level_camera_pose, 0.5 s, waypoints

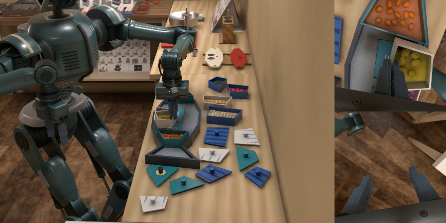R -358 666 1176, 0 100 0, 70 0 -71, 61. L -10 754 1454, 0 100 0, -99 0 14, 2. Base. Camera 847, -2 45 89, 100 4 0
R411666544500600500570500429061 L498688614500600500401500514002 B500500500

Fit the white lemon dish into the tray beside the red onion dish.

L497692614500600500401500514000
